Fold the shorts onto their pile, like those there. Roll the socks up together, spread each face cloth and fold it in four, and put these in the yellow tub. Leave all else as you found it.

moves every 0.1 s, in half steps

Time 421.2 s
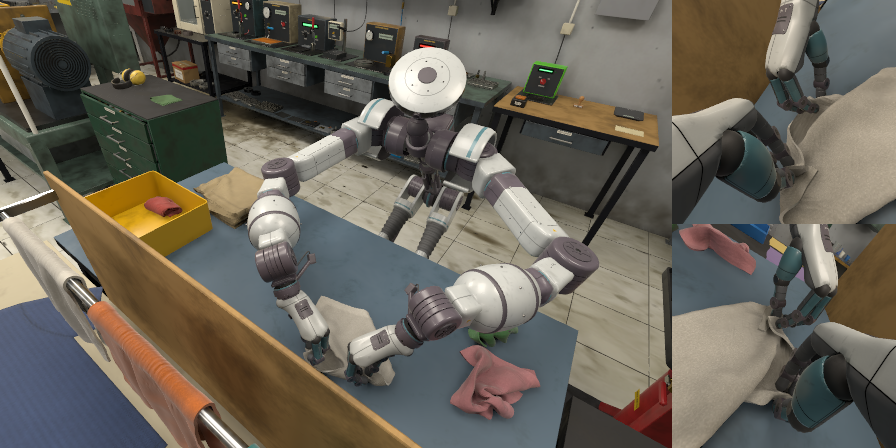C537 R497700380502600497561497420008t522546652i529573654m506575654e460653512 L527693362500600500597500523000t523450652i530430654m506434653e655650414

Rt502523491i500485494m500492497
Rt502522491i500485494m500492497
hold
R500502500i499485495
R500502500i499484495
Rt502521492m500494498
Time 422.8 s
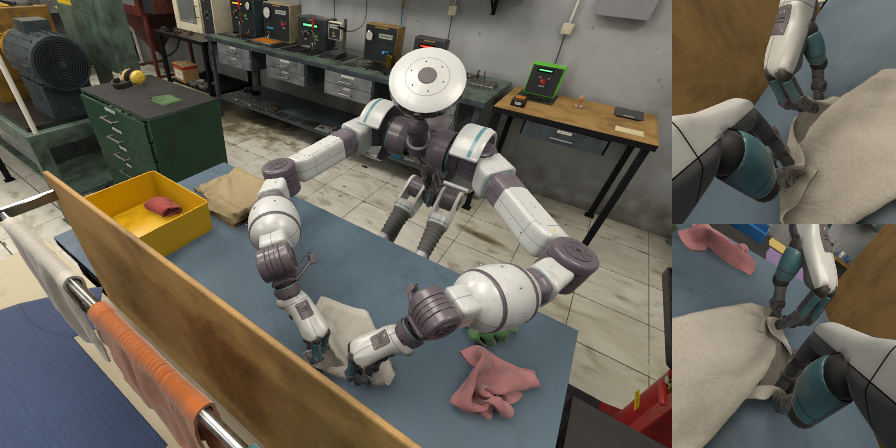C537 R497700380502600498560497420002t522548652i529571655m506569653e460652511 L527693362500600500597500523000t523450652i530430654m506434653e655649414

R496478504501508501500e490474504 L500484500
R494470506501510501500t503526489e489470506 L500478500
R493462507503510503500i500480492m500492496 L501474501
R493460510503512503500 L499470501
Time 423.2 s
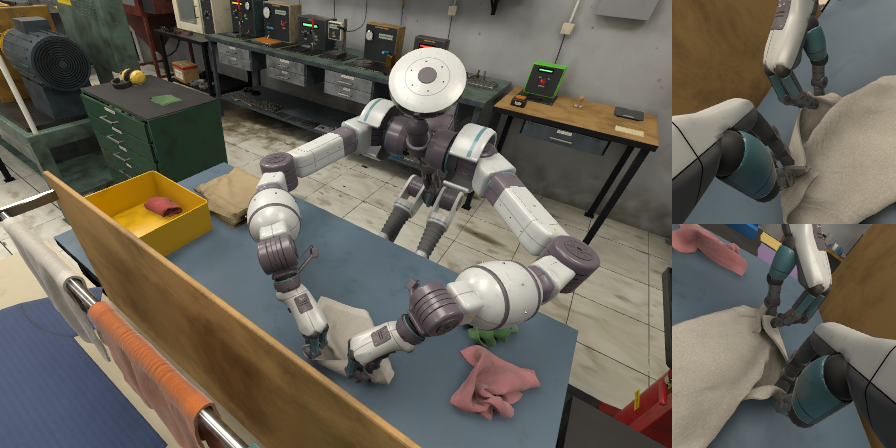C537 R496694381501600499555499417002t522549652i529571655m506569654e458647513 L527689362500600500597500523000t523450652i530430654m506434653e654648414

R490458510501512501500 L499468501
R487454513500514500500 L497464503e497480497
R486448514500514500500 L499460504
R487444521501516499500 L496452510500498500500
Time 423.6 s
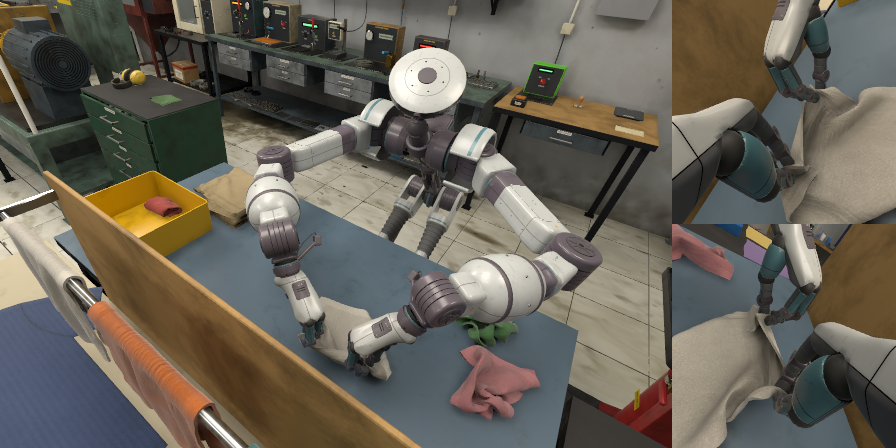C537 R494687383500600499548499412002t522549652i529571655m506569653e455642516 L527683363500600500597500523000t523450652i530430654m506434653e654645414

R485436524501516499500e478456526 L492446514
R482430530500518500500 L486438520501496499500
R480426534501518501500 L485434524501496499500
R476428538501520501500 L483434528499494499500
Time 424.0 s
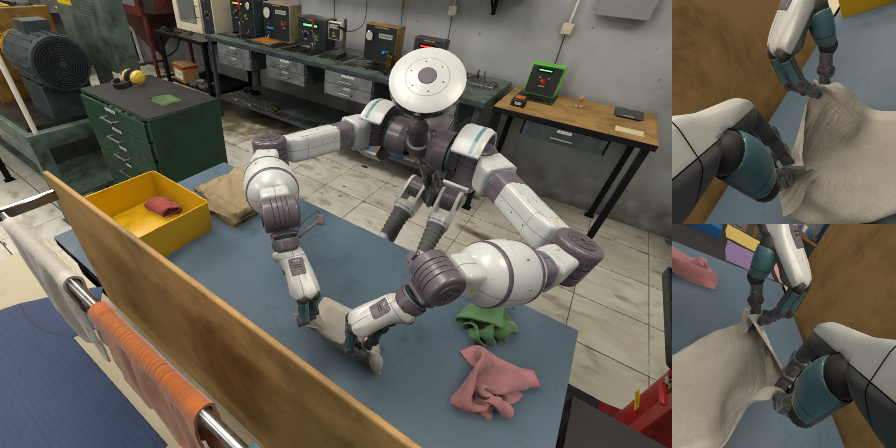C537 R491672389500600499536499407002t521549652i529571655m506570654e450633522 L524670367500600501597500525000t523450652i531430654m506434653e652640413

R476426538500520500500 L482432530499494499500e490468499
R476430541500520500500 L480434531499494499500e486464497
R475432543501518499500 L479436533500496500500e483466497
R473440544503518500500 L479442533500496500500e483474497
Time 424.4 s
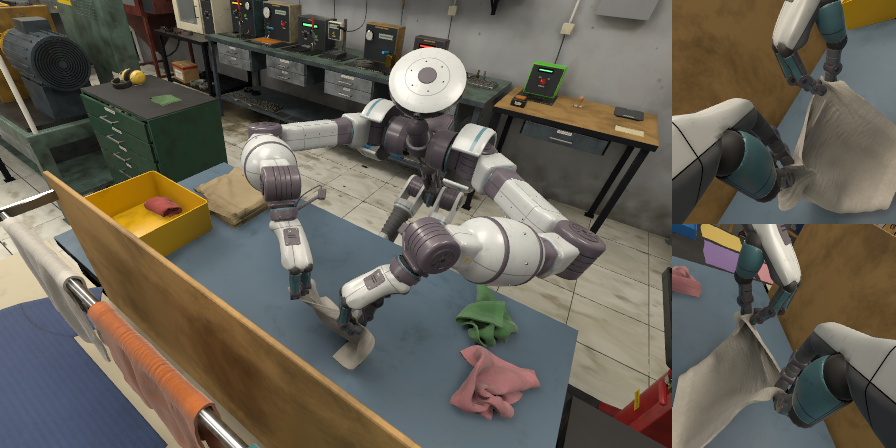C537 R486658397500600499524499403002t521549652i529571655m506570654e445625529 L520657373500600500596500529000t523450652i531430654m506434653e649634413

R473440544503518500500 L479446533501496499500e482472499
R474446547501516501500 L481448537501496499500
R471446550501516501500 L479448541499496499500
R471452553501516501500e479468550 L478450545499494499500
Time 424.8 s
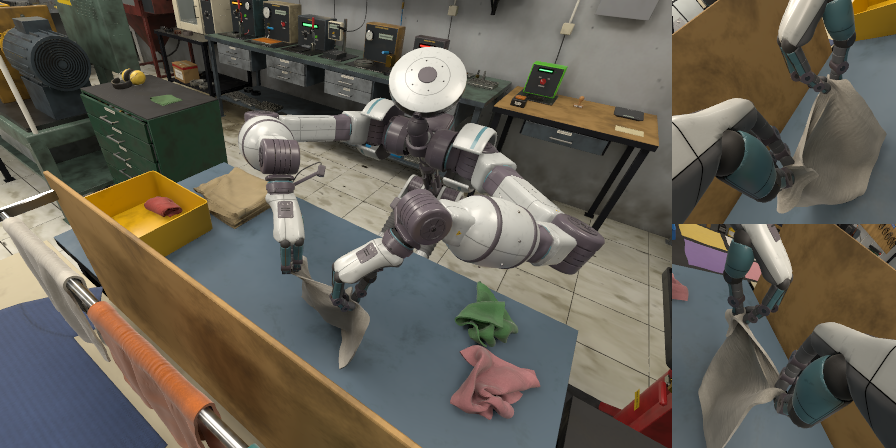C537 R482647405500600499512499401001t520549652i529571654m506570654e441619538 L516647381499600500595500532000t523450652i531430654m506434653e646629412

R469452554501516499500e481466548 L475452548
R468454558503514500500 L474454553500496500500
R469456560503514500500 L474456555500496500500
R471460555501512501500 L476460553499496499500e482470502
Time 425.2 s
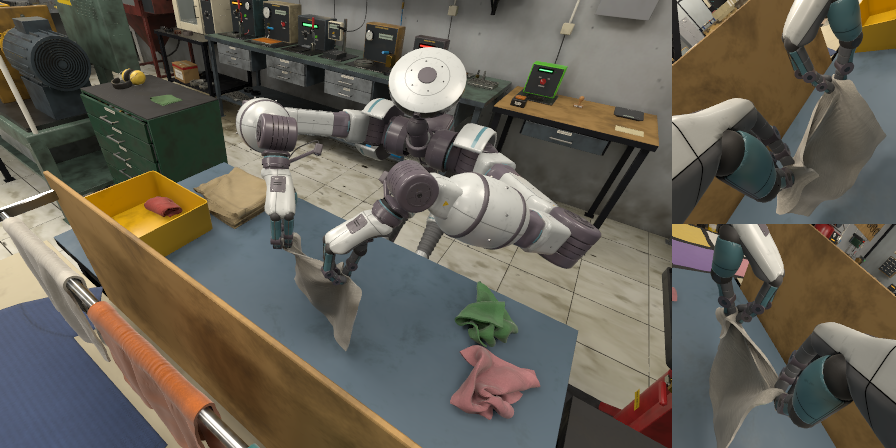C537 R476637416500600499502499400001t520549652i529571654m506570654e438613548 L510637392499600500594501534000t523450652i531430654m506434653e641624412

R474468550501512501500 L479466547499496499500
R479478538501508501500 L483476534
R485484527501506501500 L489484523501498499500
R490494513 L496494510
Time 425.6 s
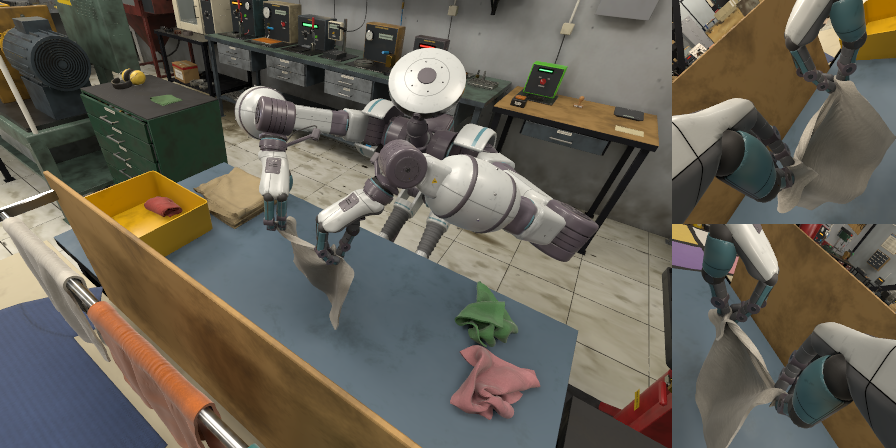C537 R473632424500600499496499400001t520549652i529571654m506570654e435611555 L507632400500600500593500536000t523450652i531430654m506434653e637620412

hold
hold
hold
hold
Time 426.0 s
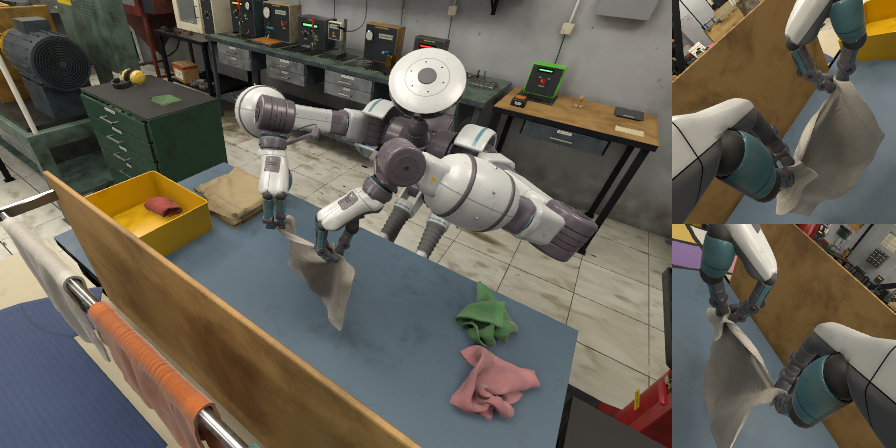C537 R472632425500600499496499400001t520549652i529571654m506570654e435611555 L507632400500600500593500536000t523450652i531430654m506434653e637620412

hold
hold
hold
hold
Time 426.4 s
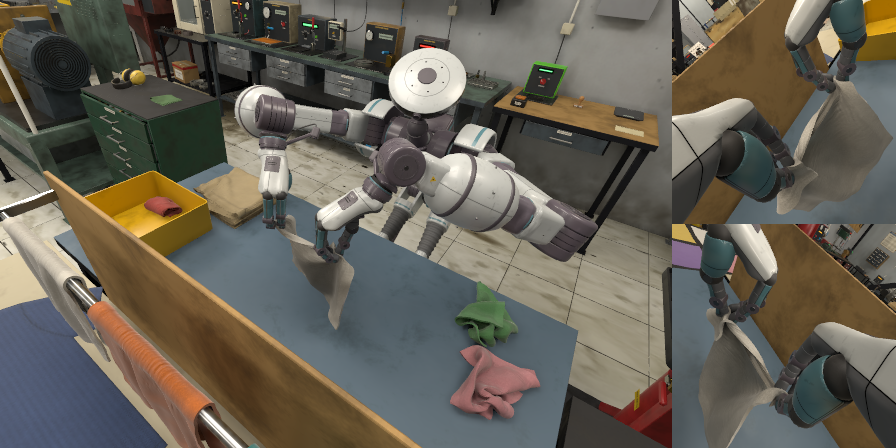C537 R472632425500600499496499400001t520549652i529571654m506570654e435611555 L506632400500600500593500536000t523450652i531430654m506434653e637620412

hold
hold
hold
hold
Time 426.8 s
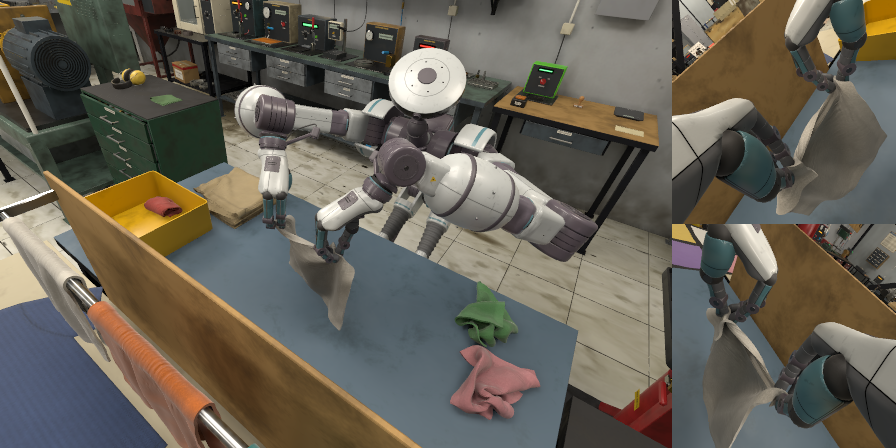C537 R472632425500600499496499400001t520549652i529571654m506570654e435611555 L506632400500600500593500536000t523450652i531430654m506434653e637620412

hold
hold
hold
hold
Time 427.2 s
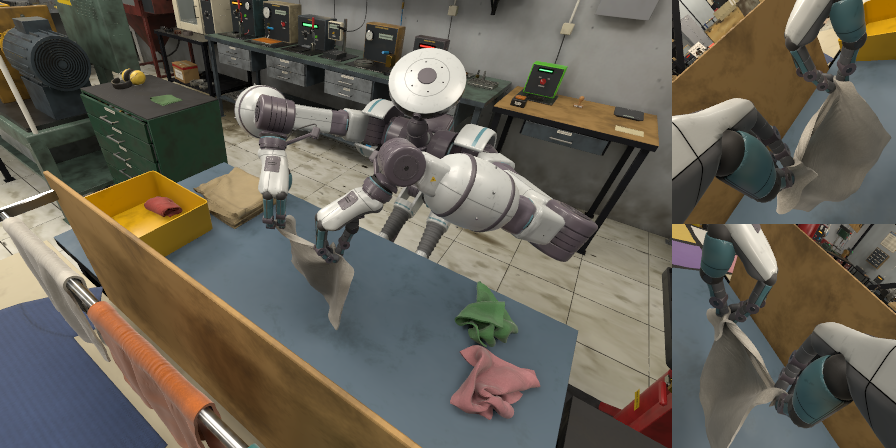C537 R472632425500600499496499400001t520549652i529571654m506570654e435611555 L506632400500600500593500536000t523450652i531430654m506434653e637620412

hold
hold
hold
R500502506 L504500501
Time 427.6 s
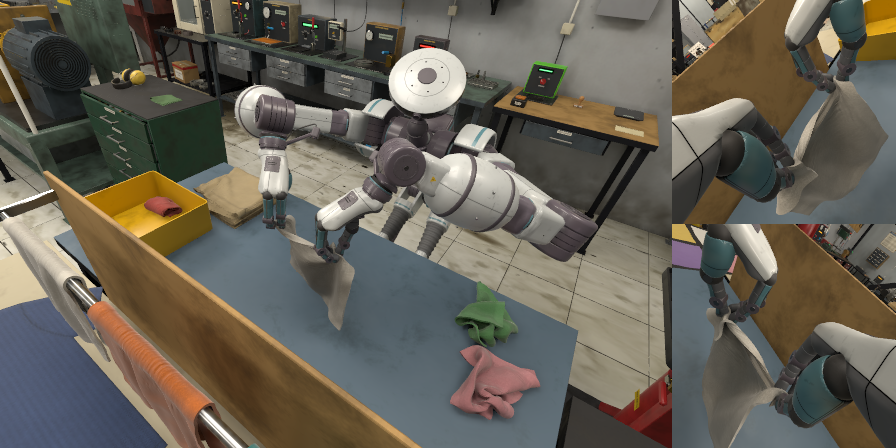C537 R472632425500600499496499400001t520549652i529571654m506570654e435611555 L506632400500600500593500536000t523450652i531430654m506434653e637620412

R512502525e495494520 L514500523
R526502554e488494541 L530500549
R543500582e484494557 L546498579
R553498600e481498568 L557496599
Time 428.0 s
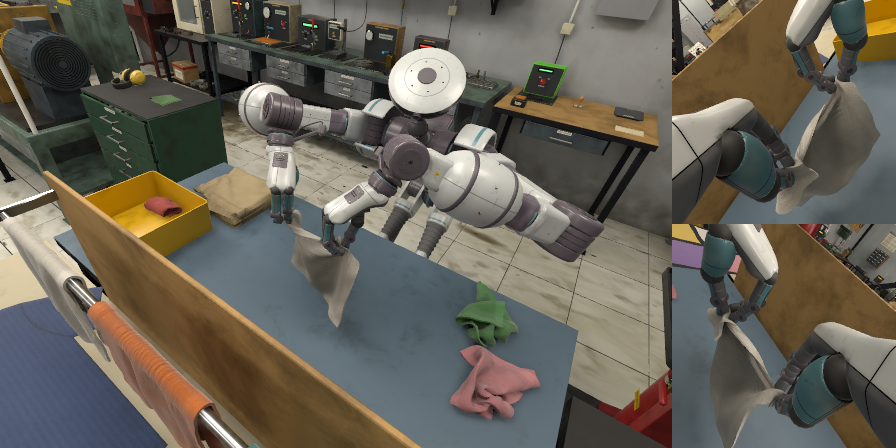C537 R476632431500600499495499400001t520549652i529571654m506570654e433610562 L510632406500600500593500536000t523450652i531430654m506434653e642620413

R557498607e482496572 L559498606
R555502604e486494568 L556500603
R549504593 L549502590
R540502579 L543502579
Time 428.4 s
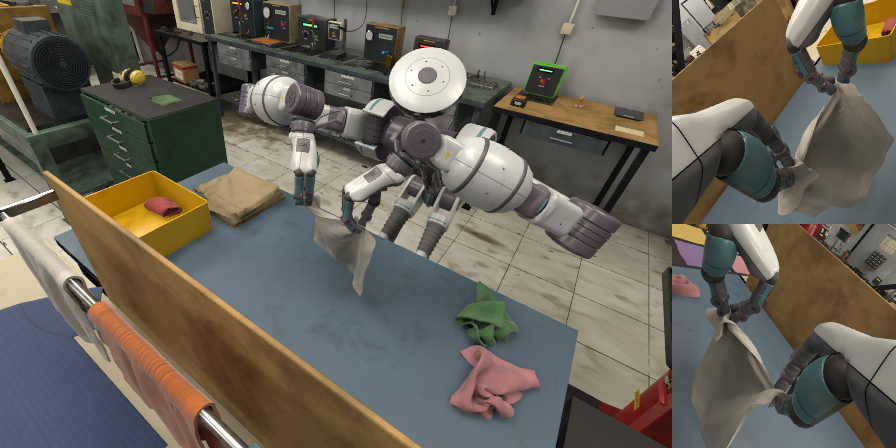C537 R488632454499600498495498400001t520549652i529571654m506570654e430610576 L522631429499600499593501537000t523450652i531430654m506434653e652619414

R532502562 L534502562
R524502546 L526502548
R516504530 L517504528e510492504
R507506515 L507506513
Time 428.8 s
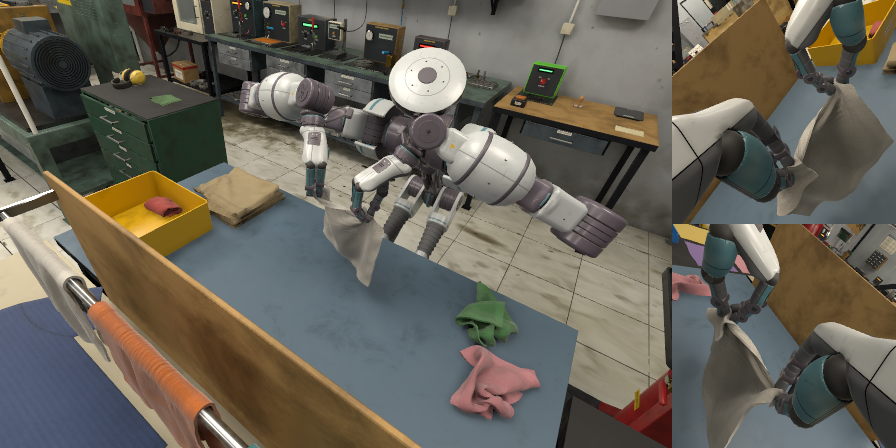C537 R494632464499600499495498400001t520549652i529571654m506570654e429610581 L528632439499600500593501536000t523450652i531430654m506434653e655618415

R496518499e497504506 L499518496
R487532487e497510500 L491532486
R481548479e497518494 L486548477
R479554473e496528490 L480554472
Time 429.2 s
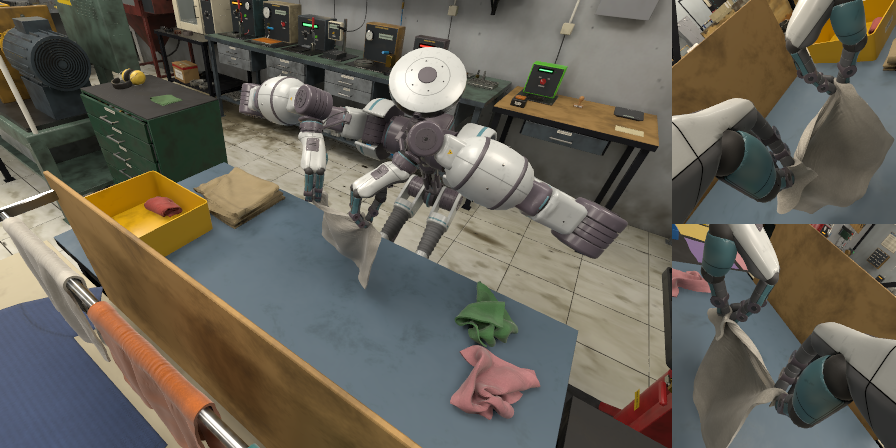C537 R492637462500600499495499400001t520549652i529571654m506570654e429612581 L526637437500600500593500536000t523450652i531430654m506434653e655620415

R476552468e497526486 L479554468
R474550466e497522489 L476548465
R471546463500500500500 L476546462
R469548461 L473548459
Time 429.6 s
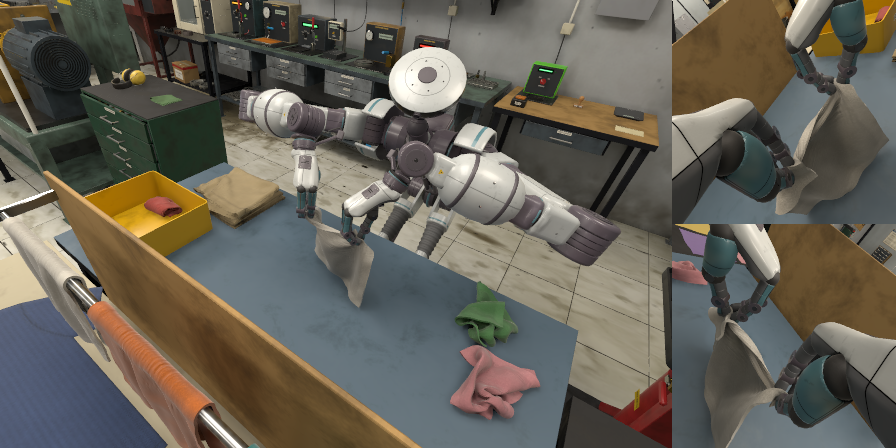C537 R487647456500600500496500400001t520549652i529571654m506570654e428617579 L521647431500600501593500536000t523450652i531430654m506434653e653625414

R464546454 L469548455
R463550452 L466550449
R461548451 L466550449
R463548452e503520475 L467548451
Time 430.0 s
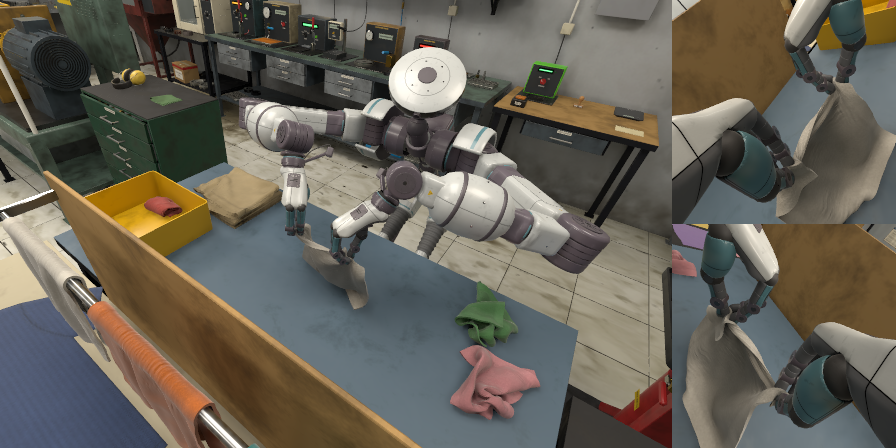C537 R482655448500600500496500400001t520549652i529571654m506570654e428622574 L515655423500600501593499536000t523450652i531430654m506434653e649630413

R463548455e503518477 L467546454
R464546456e503520477 L468546452
R463548455e504520473 L467548454
R464548454 L467550451e477516497
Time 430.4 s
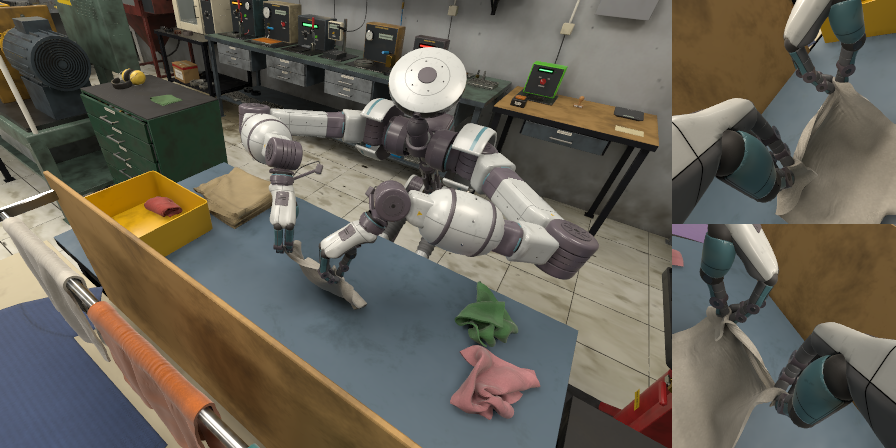C537 R474665437500600500496500400001t520549652i529571654m506570654e429626569 L508665413500600501593499536000t523450652i531430654m506434653e644634412

R464550454 L467548451
R464548454 L468548452
R463548455 L469548455
R463546455 L468546452
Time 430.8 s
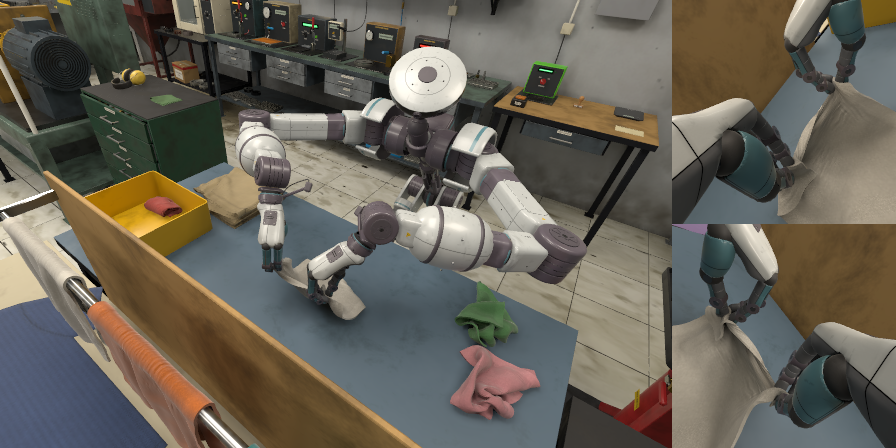C537 R467674428501600500496500400001t520549652i529571654m506570654e430630563 L501674404500600501593499536000t523450652i531430654m506434653e639638411

R466544458 L470546454
R467544459 L471544455
R469540461 L473542459e473514499
R469540461e508514472 L473540459e473512499
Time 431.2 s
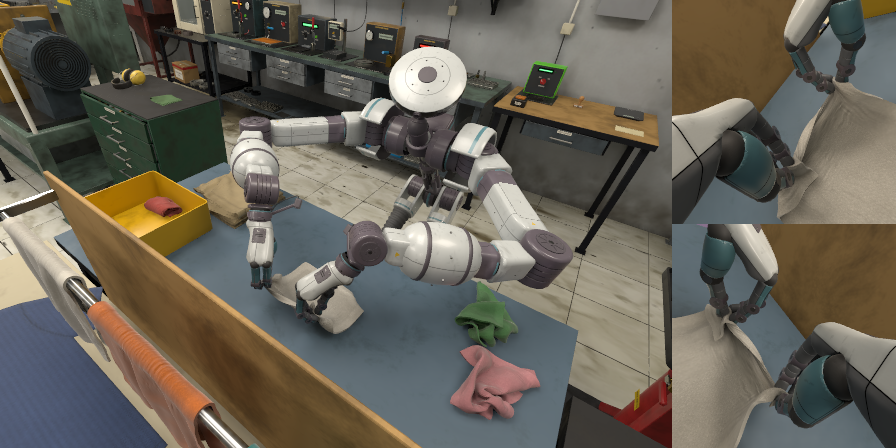C537 R462681421501600500496500400001t520549652i529571654m506570654e431635557 L495681396500600501593499536000t523450652i531430654m506434653e633642411

R469538461 L474538461e475514500
R469536463 L474536461e473516502
R470536465 L477534461
R473536468 L477534463
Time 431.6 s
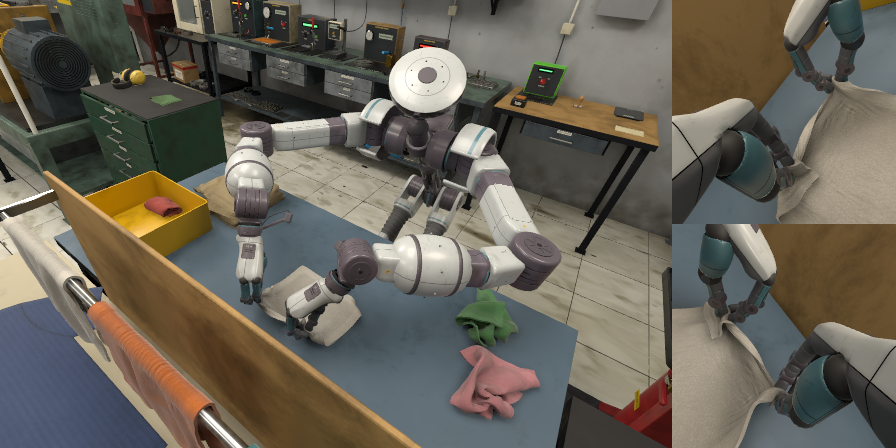C537 R455689412501600500496500400001t520549652i529571654m506570654e433638552 L489689388500600501593500536000t523450652i531430654m506434653e627645411

R476532471 L479532468
R479526476 L483526472
R483518483 L489518480
R487512490 L494510486
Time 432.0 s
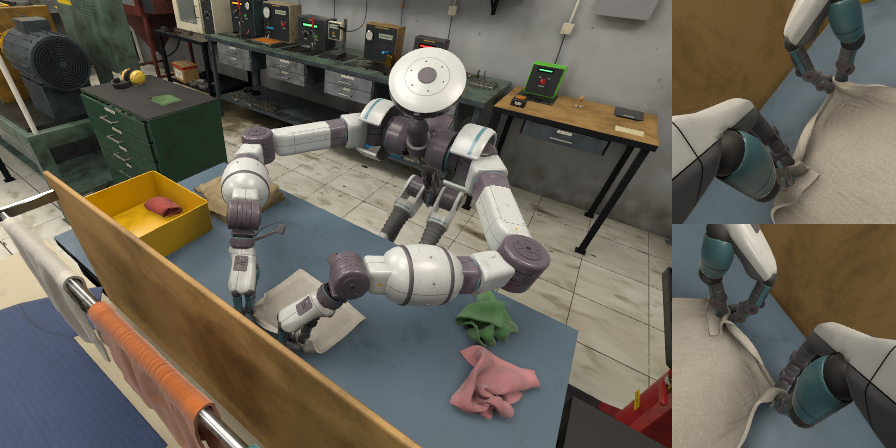C537 R452694407501600500496500400001t520549652i529571654m506570654e435641547 L485694383500600501593500536000t523450652i531430654m506434653e622647412

R493508496 L497506492
R496504499
hold
R497502500
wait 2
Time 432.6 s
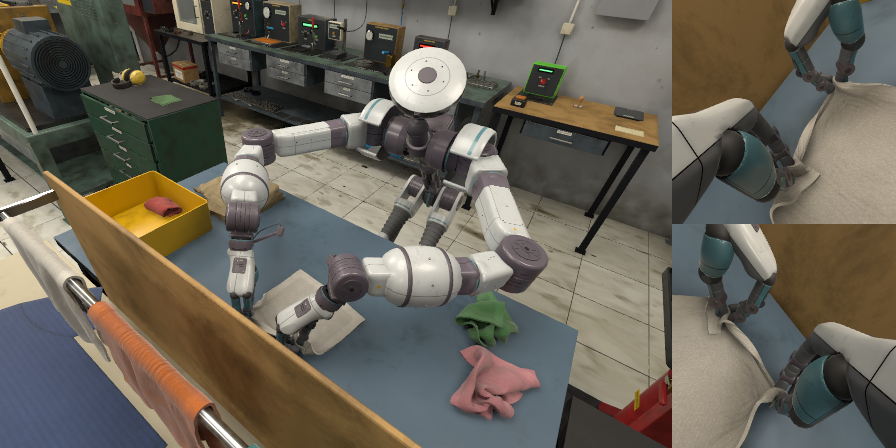C537 R451695406501600499496499400001t520549652i529571654m506570654e436641547 L485695382500600500593500536000t523450652i531430654m506433653e621648412

hold
Rt505523491i500483493m500492497 Lt502477491i499517494m501505498
Rt503512496i500490496m500496498 L503502497t500488496i499510497m500501500
Rt502500500i500498499m500501500 Lt499501500i499501499m500496501
Rt501495501i500501500m500502500 Lt499505501i499498500m500495501
Rt502495501m500502501 Lt499506501i499498500
Rt501496501 Lt500505501
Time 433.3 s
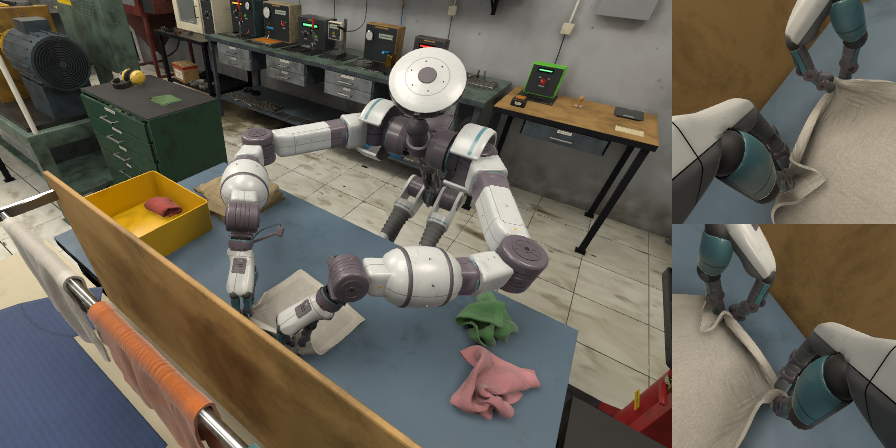C537 R451695406500600500496500400007t521545653i530572655m506572654e436641547 L485695381500600500593500537006t521455653i530428655m506428654e621648412

R500500500t501495501i500503500m500503500 Lt500504500i499497500m500497500
R500498500t500497500m500502500 L500500500i500497500
R499498499t500498500i500503500m500503500 L501498499
R499498499t500498500i500503500m500503500 L501496496t500503500i500497500m500497500
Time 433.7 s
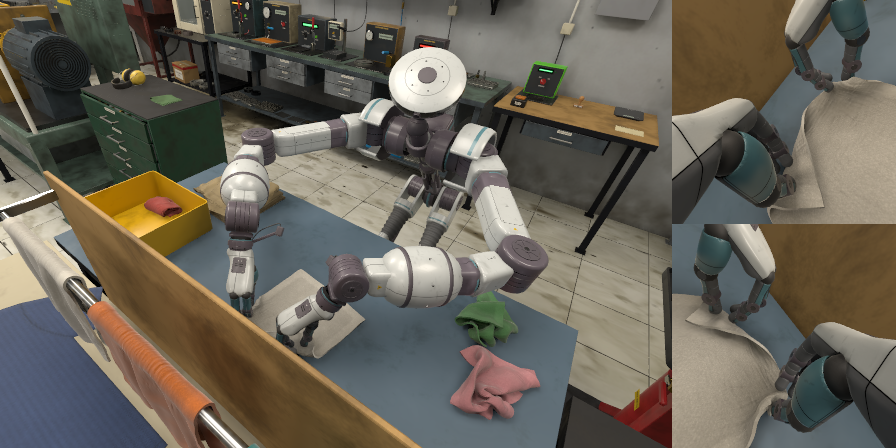C537 R450695406500600500496500400014t522541653i530575655m506575655e436641547 L485695381500600500593500537013t521458653i530425655m506426654e621648412

R497496500t500498500i500503500m500503500 L501496496m500497500
R497496500t500496500i500504500m500504500 L501496496t500505500i500496500m500495500
R494490500500504500500t500497500i500502500m500502500 L501490496500498500500t500502500i500498500m500498500
R492484500500508500500t500495500i500505500m500505500 L503482491500492500500t500504500i500496500m500496500
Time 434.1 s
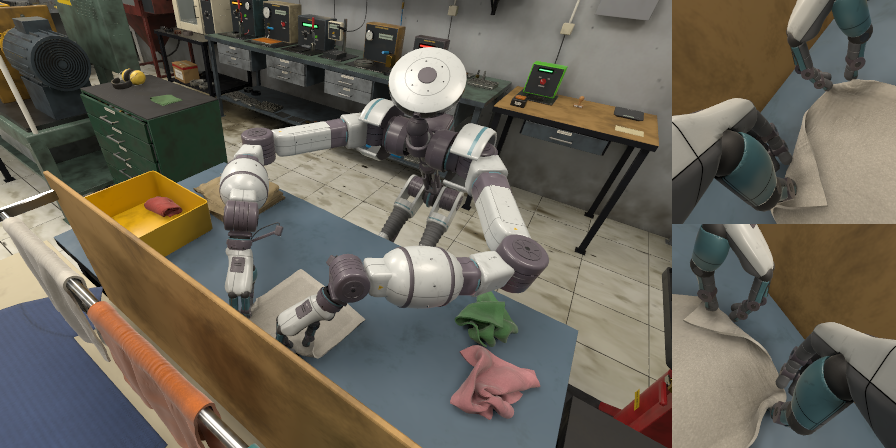C537 R450694406500600500495500400021t521537653i530579654m506579654e436641547 L485694380500600500593500537021t521463653i530421655m506421654e621647412

R490472501500512500500t500498500i500502500m500502500 L506472489500488500500t500502500i500498500m500498500
R486466503500516500500t500495500i500505500m500505500e499474501 L507466487500484500500t500505500i500495500m500495500e503472497
R487462504500518500500t500498500i500502500m500502500 L508462489500480500500t501502500i500498500m500498500e503470497
R489464506500520500500t500495500i500505500m500505500 L508466491500480500500t501505500i500496500m500496500
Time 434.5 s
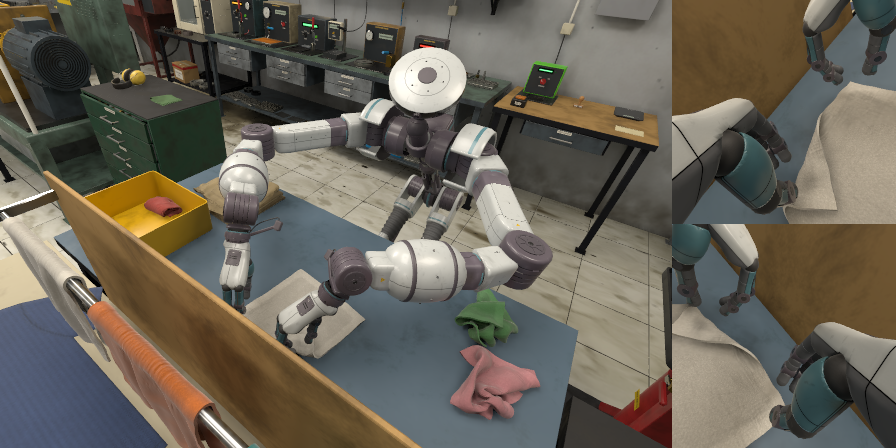C537 R447688407500600500485500401031t521533653i530583654m506584654e435636547 L487687378500600501588500547029t521467653i530417655m506417654e622643412

R492470509500522500500t500498500i500502500m500502500 L511468494497480500500t500502500i500498500m500498500
R493470510500524500500t500495500i500504500m500504500 L513472496499478499500t500505500i500495500m500495500
R496470516501526501500t500498500i500502500m500502500 L516470498500476500500t500502500i500498500m500498500
R497470517500526500500t500496500i500504500m500504500 L517470503500476500500t500505500i500496500m500496500
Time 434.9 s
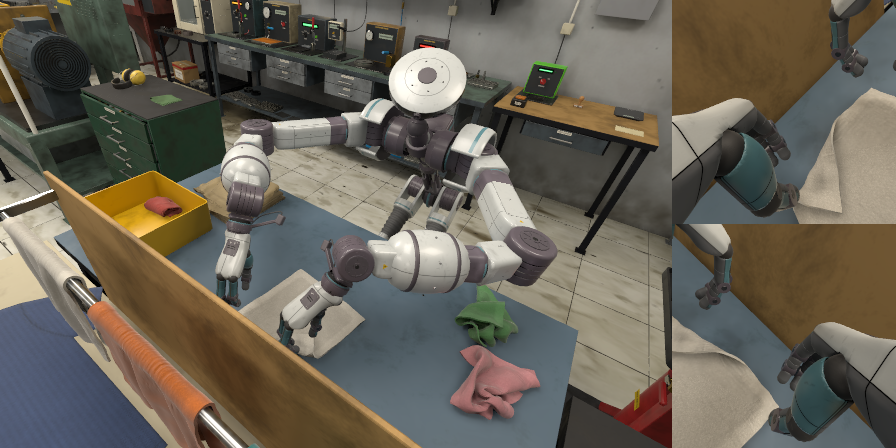C537 R446682409500600500468500405039t521529653i530587655m505588655e435633549 L489681377500600500580500560038t521471653i530413655m506413654e623640411

R500470517500526500500t500498500i500502500m500502500 L518472504500476500500t500502500i500498500m500498500
R502476516500524500500t500497500i500502500m500503500 L516476507499478499500t500503500i500497500m500497500
R503482514501520501500i500502500e501478499 L513480504499482499500
R501488510501516501500e501478501 L510486504500486500500t500502500i500498500m500498500
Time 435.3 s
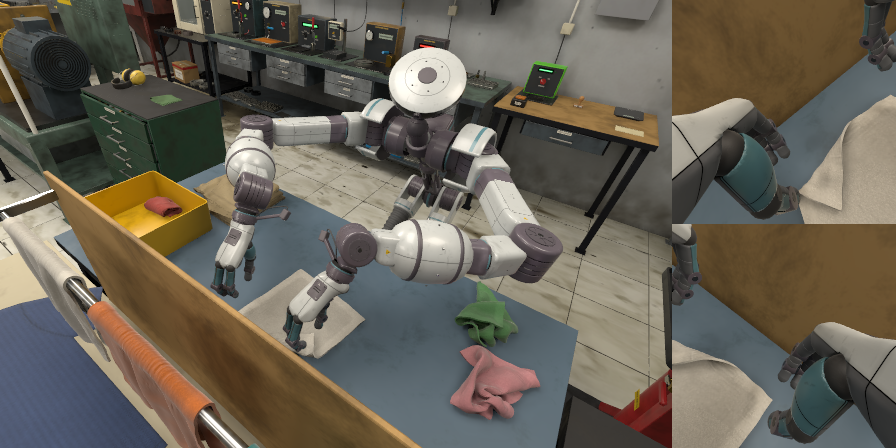C537 R446677412500600499454499411044t521526653i530590655m505590655e434629550 L492677378500600500571500570043t521473653i530410655m506410655e625637411

R501490507501510501500e501488499 L507492501500492500500
Re500500500
hold
hold
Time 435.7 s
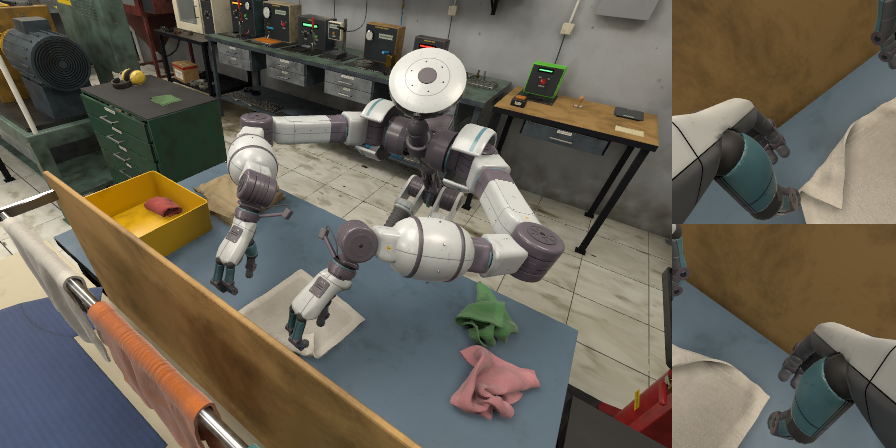C537 R446676413500600500449499414045t521526653i530591655m505591655e434628550 L493675378499600500568501574046t521475653i530409655m506409655e626637411

hold
hold
hold
L503506511500494500500t500499500i500502500m500502500
L504512524500488500500t500498500e503496500
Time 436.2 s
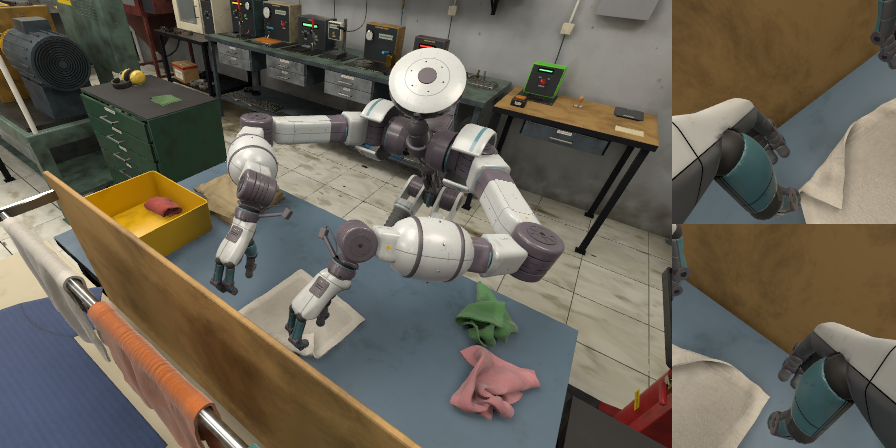C537 R446676413499600500449500414045t521526653i530591655m505591655e434628550 L493675379499600500567500574045t521475653i530409655m506409655e626637411

L507518538500484500500t500499500i500501500m500501500
L509520545500480500500t501494499i500504499m500502499
L512526551499476499500t500499500i500502500m500502500
L512528551499476499500t500497500i500505500m500505500
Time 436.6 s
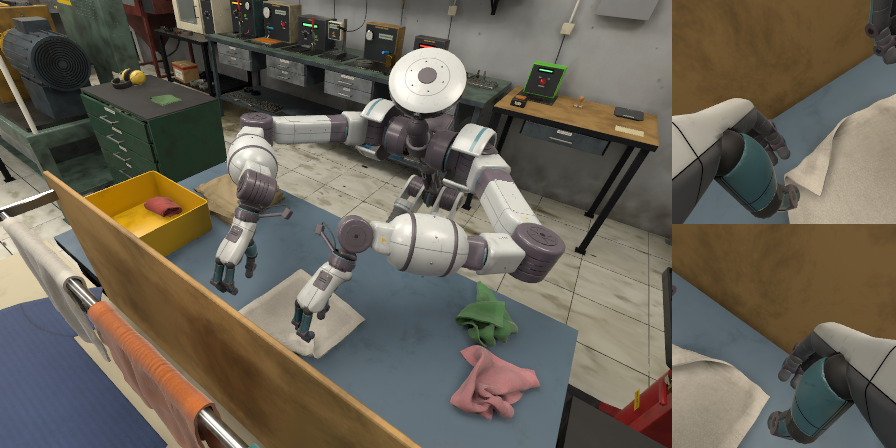C537 R446675413499600500449500414045t521526653i530591655m505591655e434628550 L495680388499600499556501583038t522471653i530413654m506412654e626637411

L510528549499478499500t500497500m500507500
L509530542499480501500t500495500i500505500e494506500
L507528535497482500500t500493500i500505500m500505500
L507528530497484500500t500491500i500506500m500504500
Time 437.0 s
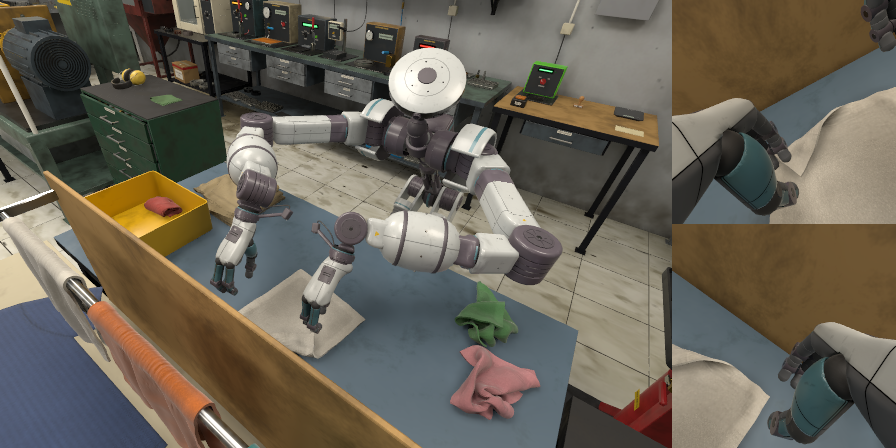C537 R446676413500600500449500414045t521526653i530591655m505591655e434628550 L497685396499600498543503590027t522466653i530418655m506419654e626639411

L504528524497488500500t500491500i500505500m500504500
L503530517497492500500t500497500i500505500m500504500
L503530511496494501500t500497500i500505500m500504500
L501528507496494501500i500502500m500501500
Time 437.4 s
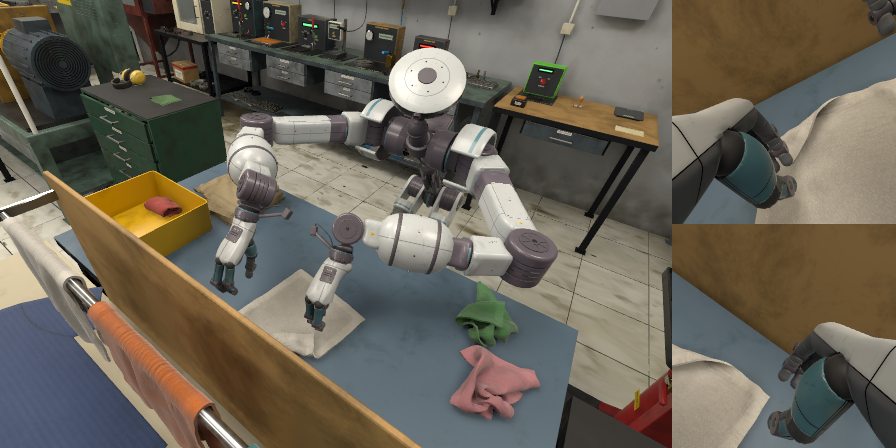C537 R446676413500600500449500414045t521526653i530591655m505591655e434628550 L498691400498600495537505593014t522459653i530425655m506424654e624642411

L501528507494494503500t500492498i500505498m500502499
L501528507492496503500t499500500i500501500m500501500
L503526506492498503500t499500500i500501500m500500501e499508501
L501520501493498501500t500496499i500503499m500501500
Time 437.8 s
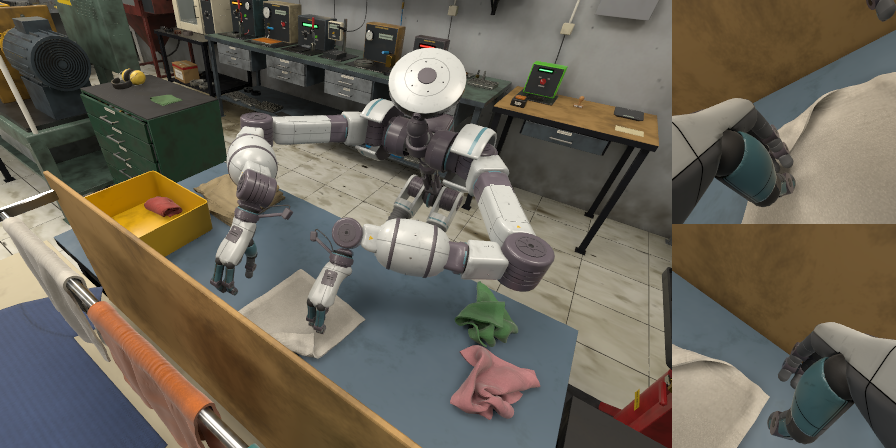C537 R446676413500600500449500414045t521526653i530591655m505591655e434628550 L499697401496599490534510593009t521456653i530427654m506425654e624645412

L500514503496498501500t500501500i500499500m500501500
L500512503496500501500t501500500i501500500
L500506500t500504501i500498501
Lt500502501
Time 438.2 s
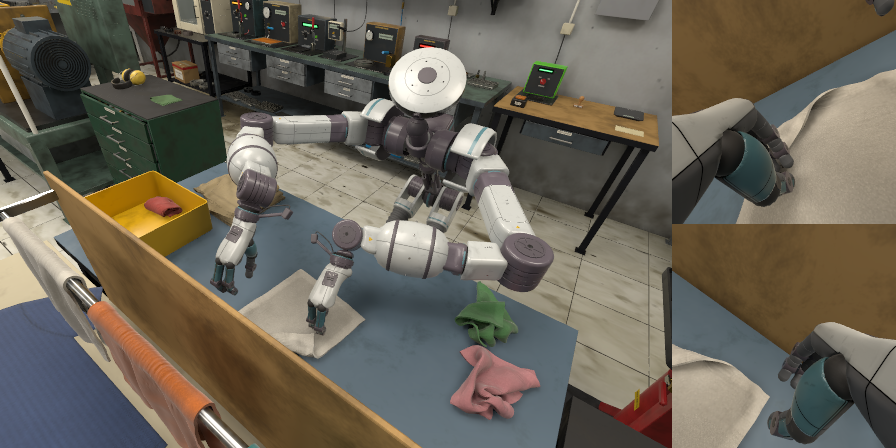C537 R446675413499600500449500414045t521526653i530591655m505591655e434628550 L499698401495599487533513593006t521454652i530428654m506426654e624646412

Lt500498500i500502500m500501500
Lt500497499i500503499m500502499
hold
L499504499501500499500t501500500m500501500
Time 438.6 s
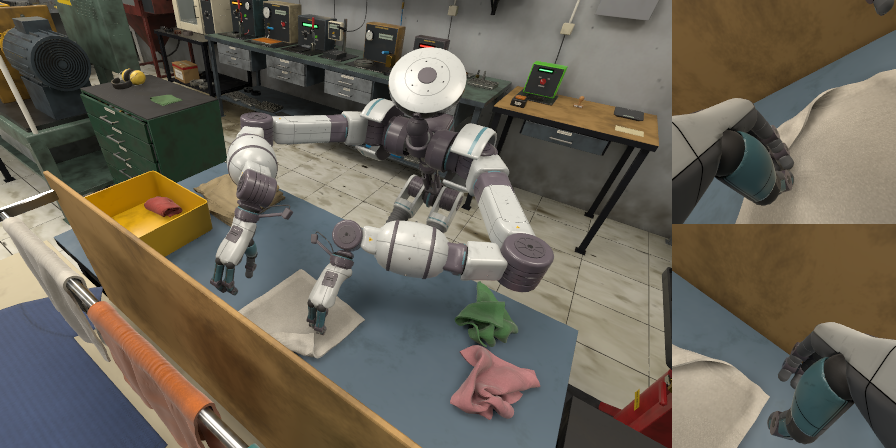C537 R446676413499600500449500414045t521526653i530591655m505591655e434628550 L499699401495599488533513593002t521451651i530430653m506428654e624646412

L499504496t500504501i500498500m500499500
L499502493504500499500t500509502i500494501m500496501
L497504492504500499500t500511502i500492501m500494501
L497504492504500499500i500495501m500496501
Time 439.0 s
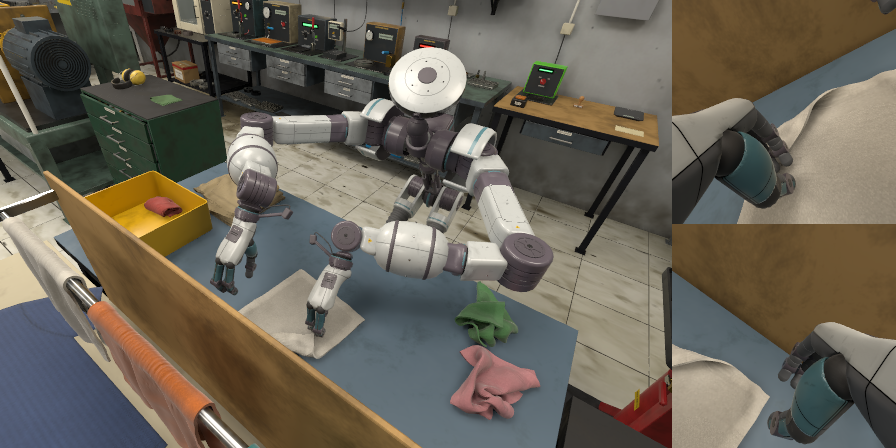C537 R446675413499600500449500414045t521526653i530591655m505591655e434628550 L498698400496599490533511594013t521457652i530424654m506423654e624646412

L499506493504500499500t500512501i500495500m500495500
L499506493504500499500i500498500m500498500
L497506494t500513501i500495500m500495500
L497506494501500499500i500497500m500498500
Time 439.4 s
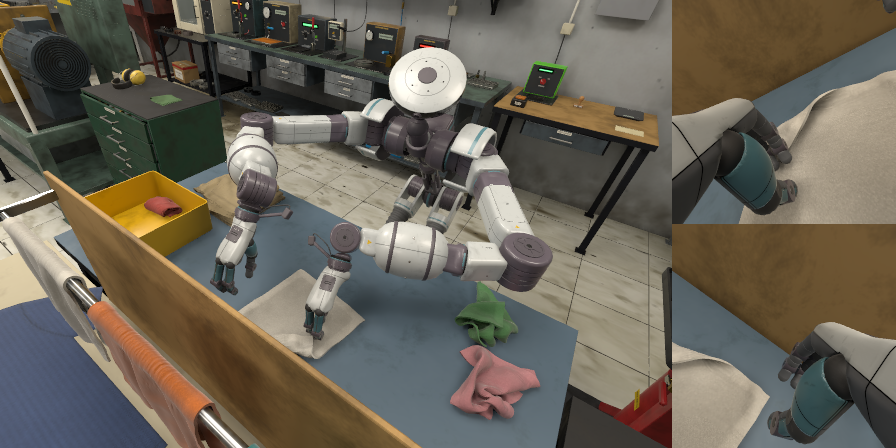C537 R446675413499600500449500414045t521526653i530591655m505591655e434628550 L498698399497600492534508594026t521465652i530419654m506419654e623646412

L499506493501500499500t500512501i500495500m500495500
L499506493
L499506493503500500500t501512501i500494500m500494500
L499506493i500496500m500496500
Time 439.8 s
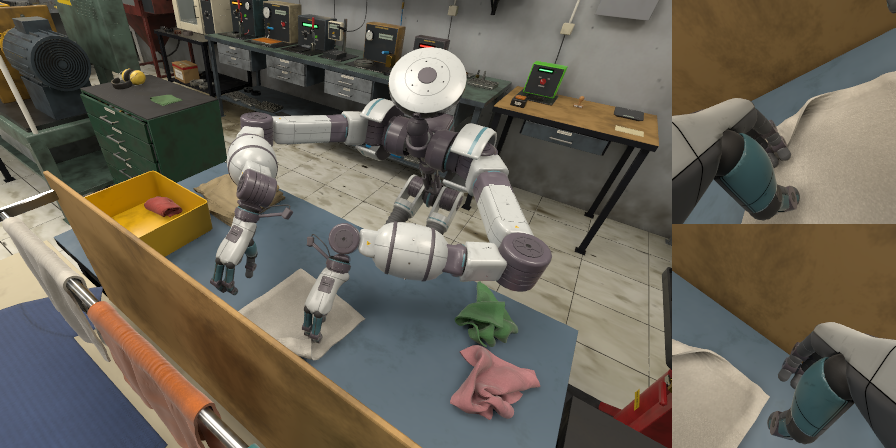C537 R446675413499600500449500414045t521526653i530591655m505591655e434628550 L497698397497600494534507594041t521474653i530413654m506413654e623646412

L499506493t501511501i500495500m500494500
L499508493501500499500t501508501m500497500
L499508493t501509500i500495500m500495500
L499508493t501507500
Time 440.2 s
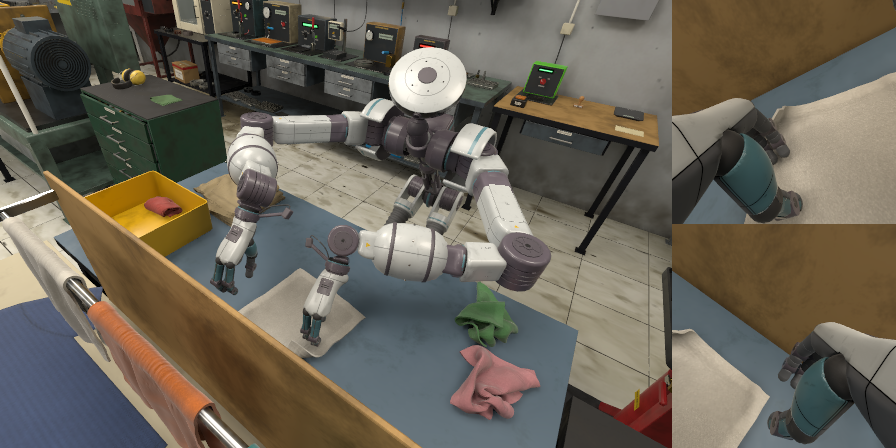C537 R446675413499600500449500414045t521526653i530591655m505591655e434628550 L497698396498600495534505594053t521482653i530408654m506408654e622646412

L500508494t501508500i500495500m500495500
L500506494500500500500t501506500
L499506493t501507500i500495500m500495500
L499508493
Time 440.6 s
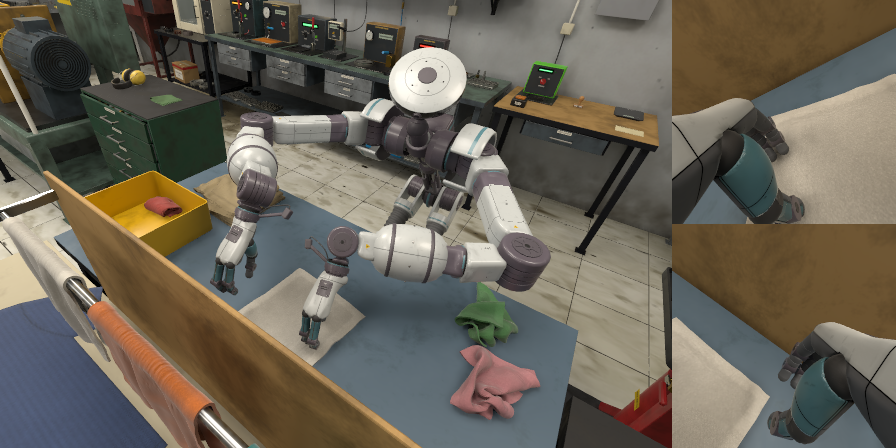C537 R446675413499600500449500414045t521526653i530591655m505591655e434628550 L496698395498600496534505594064t522487653i530403654m506402655e622646412

L499506493500500500500t501506500i500495500m500495500e497496500
Lt501504500m500497500e500494500
L500506497
Lt500501500
Lt500500501
Lt500499500
Lt500496500i500502500m500501500
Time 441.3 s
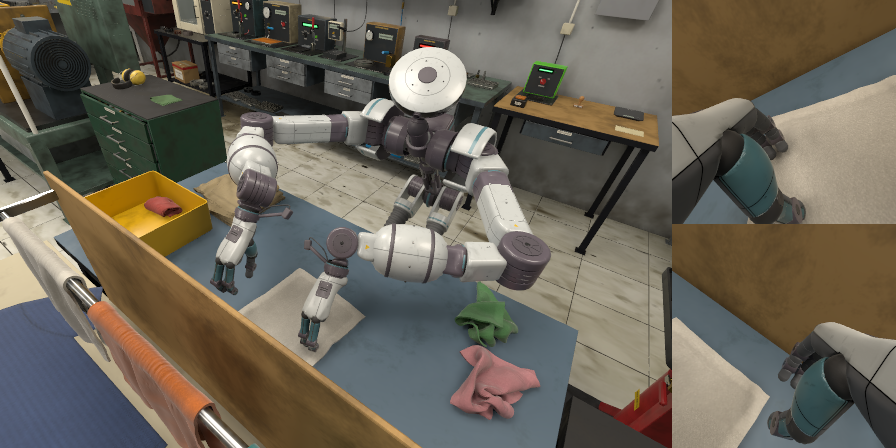C537 R446675413499600500449500414045t521526653i530591655m505591655e434628550 L496698394498600496534504594070t522489653i530399654m506399654e622645412

R501504499 L500500497t500492500i500505500m500502500
R501506499 L500490497500502500500t500488500i500507500m500504500
R501512499 L499480496500506500500
R501512496 L497470494500508500500t500503500i500496500m500498500
